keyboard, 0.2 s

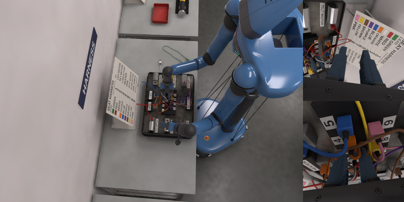R 30 1846 833, -4 87 -49, 100 0 -8, 24. L 11 1634 555, -61 68 39, -76 -65 -6, 28. Base. Camera 1986, -4 91 40, 100 4 0

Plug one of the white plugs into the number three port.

R> d1 r24 w10 j1 x1
